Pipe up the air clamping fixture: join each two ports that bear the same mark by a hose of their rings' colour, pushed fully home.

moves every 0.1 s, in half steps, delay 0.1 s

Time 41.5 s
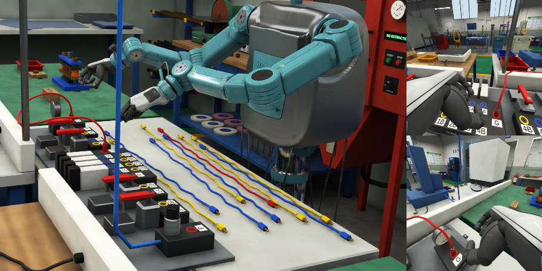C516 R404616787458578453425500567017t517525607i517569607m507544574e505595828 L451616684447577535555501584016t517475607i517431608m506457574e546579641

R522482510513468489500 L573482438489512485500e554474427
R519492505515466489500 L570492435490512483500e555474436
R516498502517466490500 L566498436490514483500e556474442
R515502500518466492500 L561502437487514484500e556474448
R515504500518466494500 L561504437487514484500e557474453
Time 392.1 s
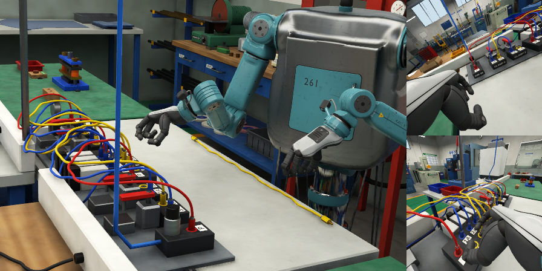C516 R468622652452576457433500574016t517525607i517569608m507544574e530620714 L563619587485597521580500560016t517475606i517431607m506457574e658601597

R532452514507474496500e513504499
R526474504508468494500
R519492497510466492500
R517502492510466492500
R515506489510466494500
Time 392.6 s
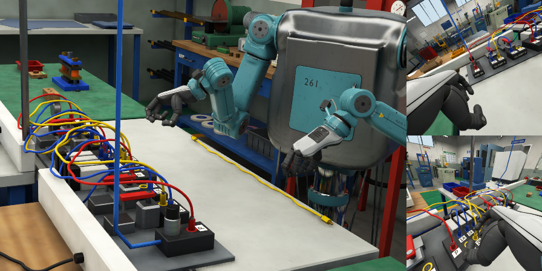C516 R477611655466581452418500557016t517525607i517569608m507544574e531621715 L563619587485597521580500560016t517475606i517431607m506457574e658601596

R515506489512466495500
R513508489512464495500
R514510487512464495500
R514512487511464497500
R513510489511466499500e480492522
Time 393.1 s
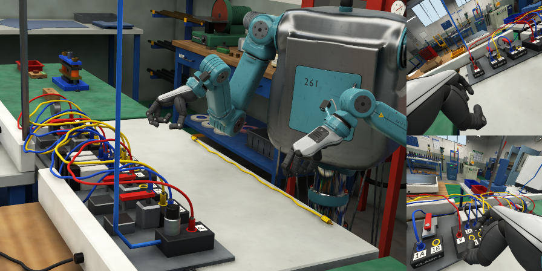C516 R481614652486587454404500528016t517525607i517569608m507544574e528620720 L563619587485597521580500560016t517475606i517431607m506457574e658601596

R513512489511466499500e478490523
R512514486511464499500
R512516486511466499500e479488519
R511516488510470501500e474486520
R508514492510476501500e479488517
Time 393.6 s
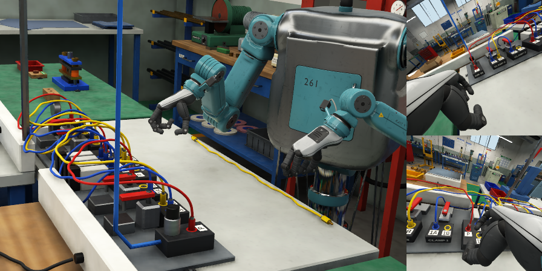C516 R485617649501592461400500497016t517525607i517569608m507544574e523618725 L563619587485597521580500560016t517475606i517431607m506457574e658601596

R506510493506482500500
R503504495502488500500
hold
R500502500500498500500
hold
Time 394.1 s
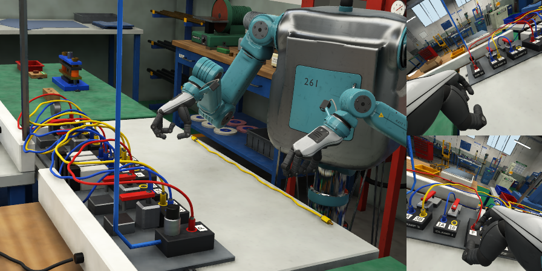C516 R487619647505594466402499483016t517525607i517569608m507544574e520616728 L563619587485597521580500560016t517475606i517431607m506457574e658601597

hold
hold
B499498495
B497492481
B494485463
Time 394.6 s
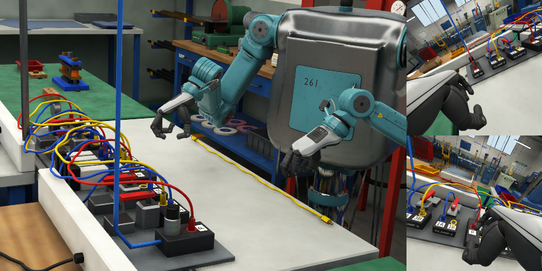C516 R487620648506594466402499483016t517525607i517569608m507544574e520616729 L563619587485597521581500559016t517475606i517431607m506457574e657601597

B491479449
B489477444
B490478447
B493483458
B496490476
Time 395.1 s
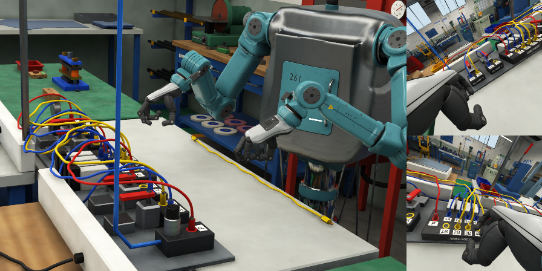C516 R475620681500594465400500500016t517525607i517569608m507544574e522616754 L539619608489597523590500544016t517475606i517431607m506457574e633601600

B498495488
B499493483
B498486465
B496479450
B494475443
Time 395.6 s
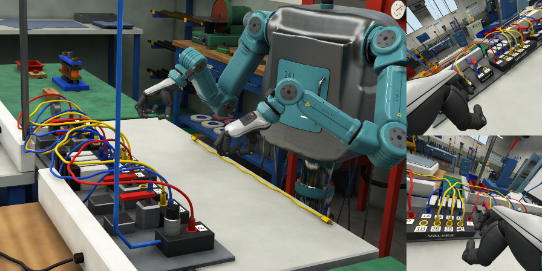C516 R471619698496594466400499510016t517525607i517569608m507544574e524616767 L527620619491596525594500535016t517475606i517431607m506457574e620601603

B495476446
B496482457
B498489474
B499495487
B500493483
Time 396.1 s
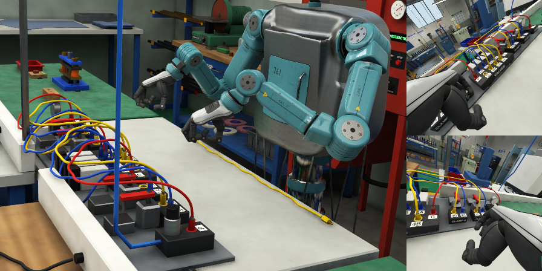C516 R465620732490594466404500527016t517525607i517569608m507544574e531616790 L508619644496597525598500519016t517475606i517431607m506457574e597601611

B501486467
B501479451
B501475444
B500475445
B500480455
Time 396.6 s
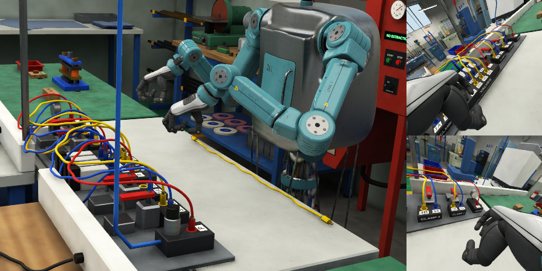C516 R464620761485594469409500542016t517525607i517569608m507544574e537616805 L492619668500597526600500503016t517475606i517431607m506457574e578601620

B500488472
hold
hold
hold
hold
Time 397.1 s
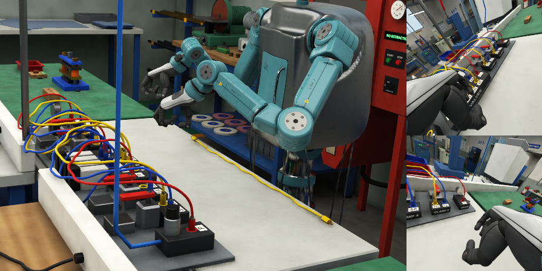C516 R465620774483594470412500548016t517525607i517569608m507544574e542616816 L487619679501597526600500496016t517475606i517431607m506457574e566601627

hold
hold
hold
R510502502502492499500 L530502479498496500500
R521504507505484497500 L560504459496492501500
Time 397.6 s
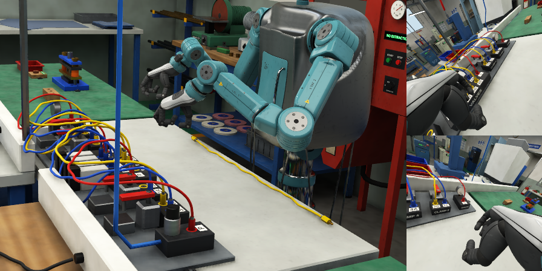C516 R465620773483594470412500548016t517525607i517569608m507544574e542616815 L487619679501597526600500496016t517475606i517431607m506457574e566601627

R527502509507480498500 L577504449494490500500
R527502507507480498500 L576504451494490500500
R525506506507480496500 L571504448494490499500
R527506509507480496500 L568506445496490499500
R529504507507480498500 L563506438494490499500
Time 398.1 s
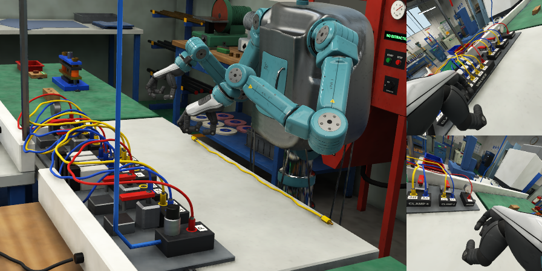C516 R472621776491596473405500531016t517525607i517569608m507544574e546614822 L506621665498598521600500505016t517475606i517431607m506457574e585599616

R529504507507478498500 L556506432494490499500
R527508507507478498500 L553508431494490499500
R525510506509478498500 L553512431494488499500
R523514506508478500500 L558514432494488499500
R521514505508480500500 L557514436494490499500e559370461
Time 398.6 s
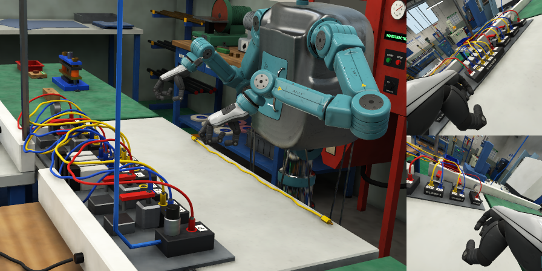C516 R479623777497598478401500514016t517525607i517569608m507544574e551611830 L519623649497599516599500514016t517475606i517431607m506457574e607584606

R517512504506484500500 L547512452494492499500e524348461
R512510503504488499500 L537510468e479330470
R508510502502490499500 L533510477499496498500e459344481
R510510502502492499500 L533510477499496498500e466388498
R514512503504490501500 L543512470496494499500e488422507
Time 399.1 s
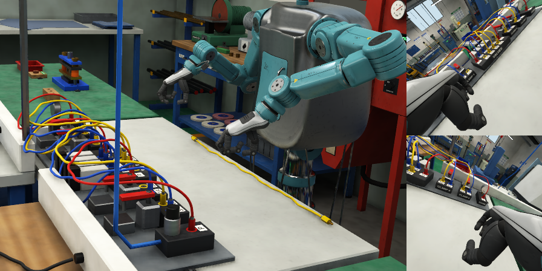C516 R483626779500599483400500499016t517525607i517569608m507544574e555608834 L532626637497599512598500521016t517475606i517431607m506457574e610546598

R519516505506484501500 L558516457496492499500e511438513
R523522506506482500500 L569522454496490499500e523448514
R523524506506482500500 L573524455495490497500
R523524508506482501500 L576526459495492497500
R525524508506484501500 L581526467495492497500
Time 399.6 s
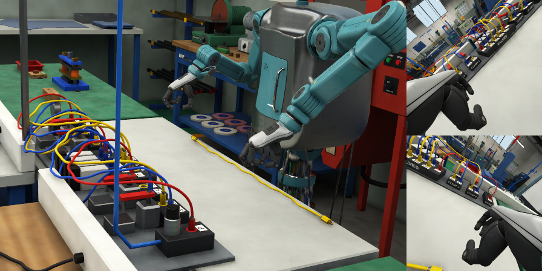C516 R489631780502599489401500485016t517525607i517569608m507544574e561605839 L548631626497600508596500528016t517475606i517431607m506457574e612530600

R525524508506486501500 L585526474496492499500
R523524508506486501500 L584524476496492499500
R523524508506484501500 L584524476497492497500
R525526506506484501500 L583526475495492497500
R525526506506486501500 L582528471495492497500e513498505
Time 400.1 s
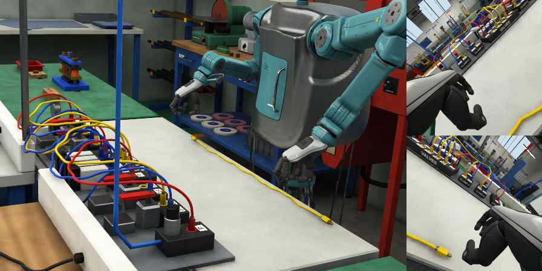C516 R495637783501600494404500471016t517525607i517569608m507544574e568600843 L569637619498600505594500535016t517475606i517431607m506457574e621526604

R527528509506484501500 L580528469497492497500
R525528508506484501500 L575528465497494497500
R521526507506484501500 L563526464497494497500
R517520504504488501500 L549522469497494497500
R512514503502492500500 L533514477
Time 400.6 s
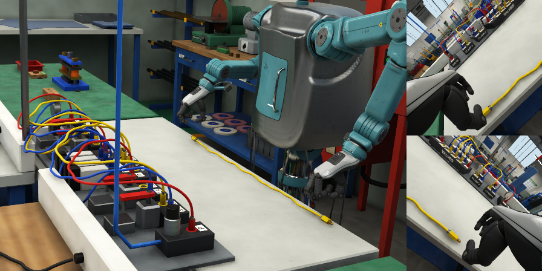C516 R501644785500600499409500458016t517525607i517569608m507544574e574596847 L588644610499600501591500541016t517475606i517431607m506457574e624527605

R508508502 L520508486498498500500
R504504501500498500500 L510504494498498500500
R500502500500498500500
hold
R500500500 L500500500
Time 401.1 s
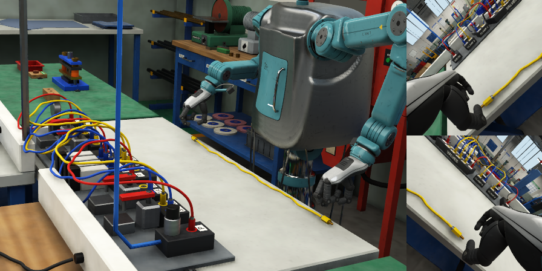C516 R503646785500600500411500455016t517525607i517569608m507544574e575594848 L592646607500600500591500542016t517475606i517431607m506457574e625529605

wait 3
Le513502505
Le535504515
Le547504520
Le555508526
Le560514532
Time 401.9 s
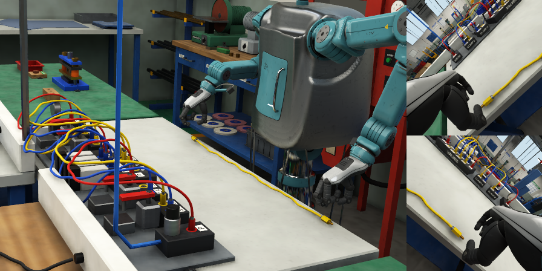C516 R503646785500600500411500455016t517525607i517569608m507544574e575594848 L592646607500600500591500543016t517475606i517431607m506457574e631529607

Le560516534
Le555518535
Le553520536
Le548522537
Le541522533
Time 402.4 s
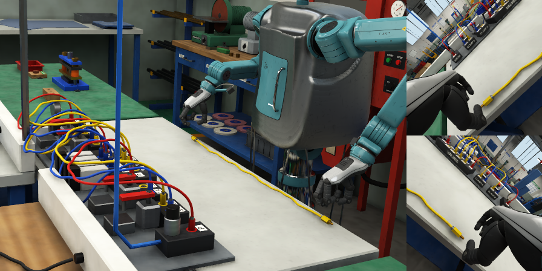C516 R503646785500600500411500455016t517525607i517569608m507544574e575594848 L592646607500600500591500542016t517475606i517431607m506457574e645533616

Le534520529
L500500500e529518526
Le527518525
Le521516522
Le518514519
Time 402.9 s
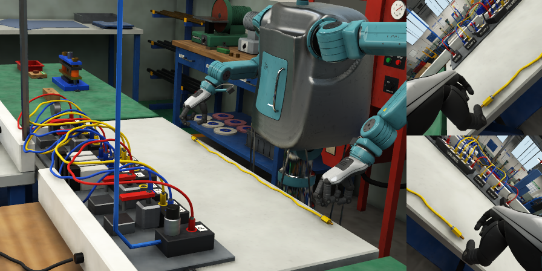C516 R503646785500600500411500455016t517525607i517569608m507544574e575594848 L592646607500600500591500542016t517475606i517431607m506457574e654539623

L500500500e518514519
Le515514516
L500500500e513514516
Le513514516
Le514514518
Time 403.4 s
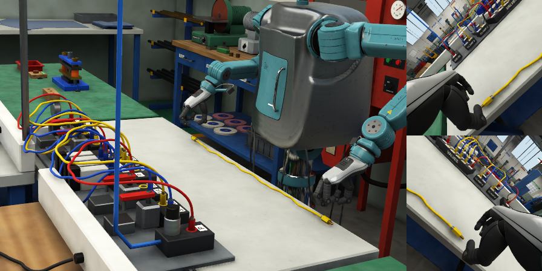C516 R503646785500600500411500455016t517525607i517569608m507544574e575594848 L592646607500600500591500543016t517475606i517431607m506457574e658542628

Le511514515
Le511514515
hold
hold
hold
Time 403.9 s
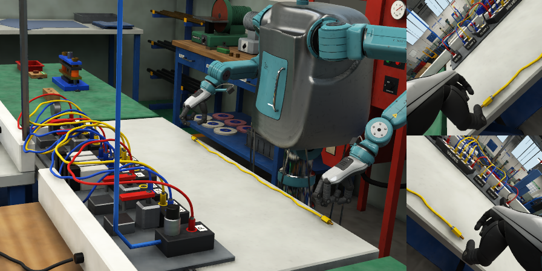C516 R503646785500600500411500455016t517525607i517569608m507544574e575594848 L592646607500600500591500542016t517475606i517431607m506457574e661546632

hold
L500500498
L500498494
L501494490499498498500
L500490484497498495500
L499488479496500493500
L498486475496500491500
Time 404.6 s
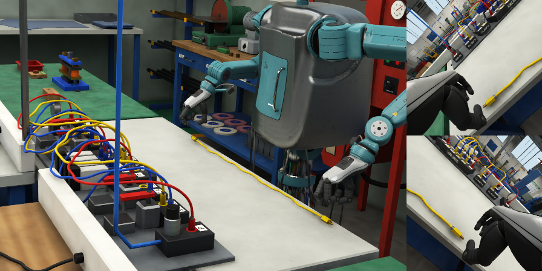C516 R503646785500600500411500455016t517525607i517569608m507544574e575594848 L592645605502600499590499543016t517475606i517431607m506457574e660544631

L495484472496498491500
L491482469494498490500
L487480468493500488500
L484478467493500488500
L477478469493498488500e460470463
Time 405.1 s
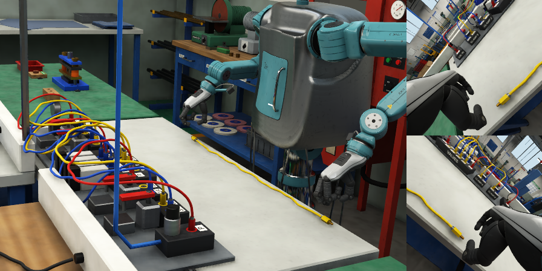C516 R503646785500600500411500455016t517525607i517569608m507544574e575594848 L591641599510599495590493544016t517475606i517431607m506457574e655539624

L470480472495498488500e453472459
L462482478495500488500e452480461
L456484485495500488500e452486463
L450488494497498489500e446490460
L444492500501498490500e442494459
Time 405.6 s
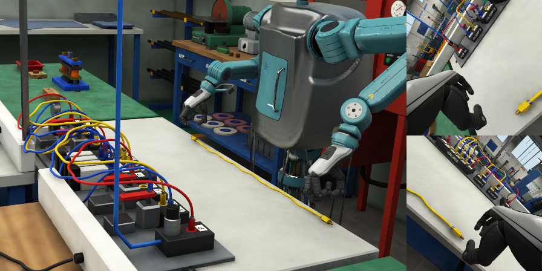C516 R503646785500600500411500455016t517525607i517569608m507544574e575594848 L584636591521597490588486545016t517475606i517431607m506457574e643532615

L442498510502498492500e439504462
L439504522502496492500e437510463
L439508536504494493500e437522465
L441512545508494494500e440528468
L445516554512492495500e445536472
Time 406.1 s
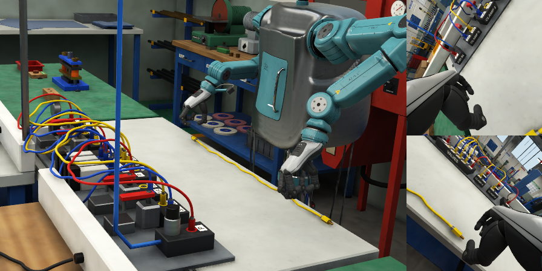C516 R503646785500600500411500455016t517525607i517569608m507544574e575594848 L568635595530595492585477548016t517475606i517431607m506457574e627534604

L451520562514488495500e446544476
L458522570516486494500e455552481
L465522574518484492500e462560486
L473518576518480492500e471562491
L485516575520476493500
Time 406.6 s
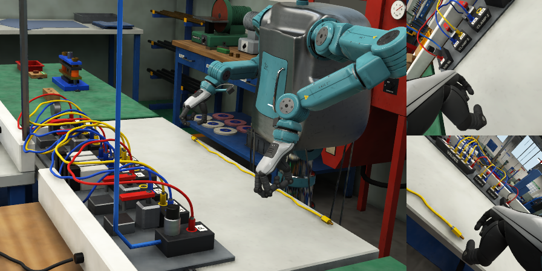C516 R503646785500600500411500455016t517525607i517569608m507544574e575594848 L556640613536593508578466553016t517475606i517431607m506457574e615546599

L494514573521472491500
L500508566521470489500e500570508
L512506559522468487500e515568514
L525504550520464485500e528564519
L527498542520464486500e533560525
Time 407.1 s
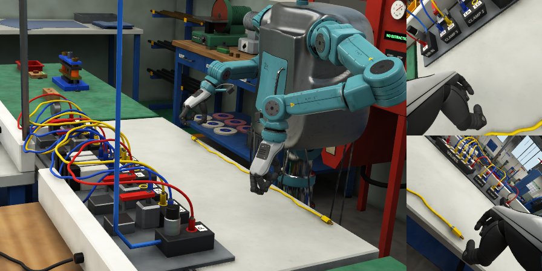C516 R503646785500600500411500455016t517525607i517569608m507544574e575594848 L555643632539585535558448562016t517475606i517431607m506457574e613564600

L524496535521472489500e542558529
L511492530524488502500e550560539
L488488522526510521500e556564549
L473488508519524538500e558564558
L471488491511530546500e556558564
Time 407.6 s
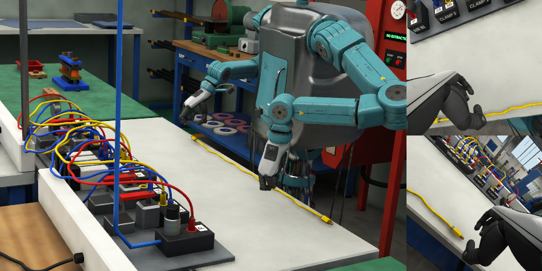C516 R503646785500600500411500455016t517525607i517569608m507544574e575594848 L559641642533575558548434558016t517475606i517431607m506457574e625579609

L479488476501528546500e554548565
L491490463494524542500e554540565
L505492454488520538500e551532568
L517492449483516535500e552524571
L529492443478512530500e550518570
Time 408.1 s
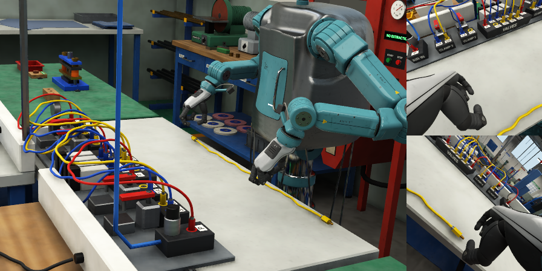C516 R503646785500600500411500455016t517525607i517569608m507544574e575594848 L554639635515584552581459542016t517475606i517431607m506457574e639592626

L539494442473508524500e546512569
L549494444473506518500e543506568
L555492446472504514500e537500565
L560492449473504510500e534498562
L562492452474502506500e529496557
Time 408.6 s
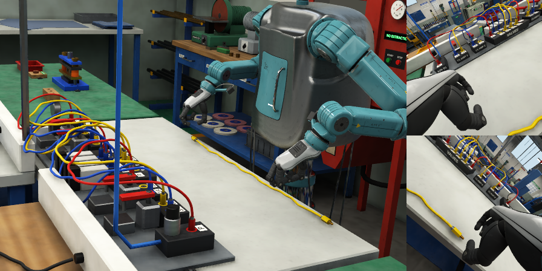C516 R503646785500600500411500455016t517525607i517569608m507544574e575594848 L564637619500595532590486542016t517475606i517431607m506457574e651594644

L562492458475502502500e524494551
L559492463475502500500e521492547
L555492469478500497500e518492542
L550492473480500497500e514492536
L542492480484500496500e511492530
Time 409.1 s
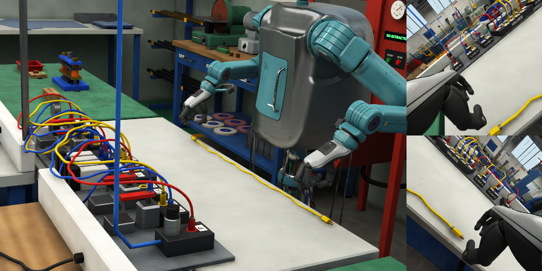C516 R503646785500600500411500455016t517525607i517569608m507544574e575594848 L580635607498599510591498542016t517475606i517431607m506457574e657592657

L535494484488500497500e509494523
L523496489492500498500
L514498493494500499500
hold
hold
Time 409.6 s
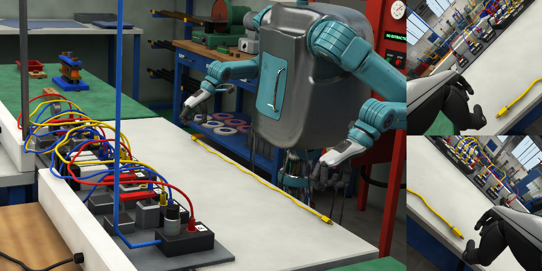C516 R503646785500600500411500455016t517525607i517569608m507544574e575594848 L588633603500600500591500542016t517475606i517431607m506457574e660591663

hold
L506522508e489518520
L512544517e487522536
L514552520502498499500e490518539
L512546517
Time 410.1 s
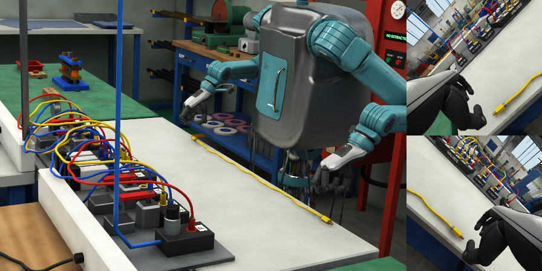C516 R503646785500600500411500455016t517525607i517569608m507544574e575594848 L589638605500600500591500542016t517475606i517431607m506457574e658593667

L509534513
L506522508
L503510503
L501506502
hold
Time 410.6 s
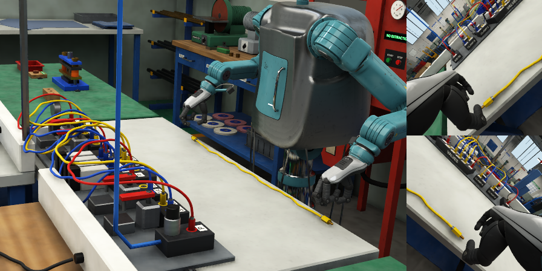C516 R503646785500600500411500455016t517525607i517569608m507544574e575594848 L592646607501600500590499543016t517475606i517431607m506457574e657595672

hold
hold
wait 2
R504514483502504499500t500501500i500499500
R508528467503506495500t500506498i500495498m500500499
R507532465503508495500t500502500i500498500m499500500
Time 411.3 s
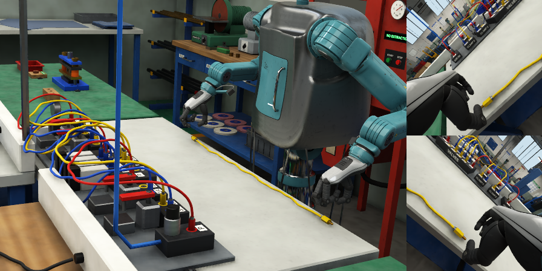C516 R503648783501600501410502456015t517526607i517568608m507544574e575595846 L592646608501600500590499543016t517475606i517431607m506457574e657595672

R507532473501506494500t500503499i500496499m500500499
R506532485t501509497i502491497m500500497
R503528495t500499500i500499500m500500501
R500520500t501504499i501495499m500500499
R498512500t500495502i499504502m500500502
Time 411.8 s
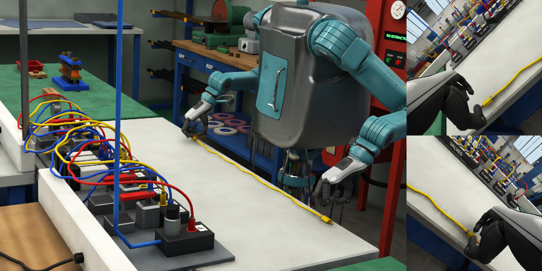C516 R505655778505600502409505459004t518533604i519561605m506544572e576603839 L592646608501600500590499543016t517475606i517431607m506457574e657595672

R489506495
R482502491
R478500490
R476498490
R476500490
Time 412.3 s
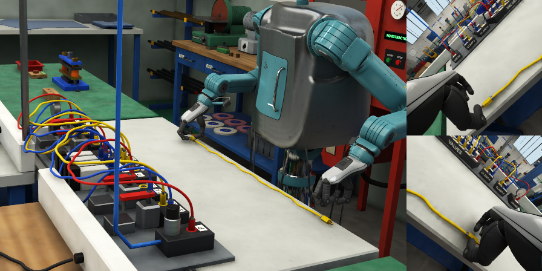C516 R501657777504600502409505459010t518529606i518565607m506544574e573605837 L592646608501600500590499543016t517475606i517431607m506457574e657595672

R478500490
R487500495
hold
R510500502
R517500506
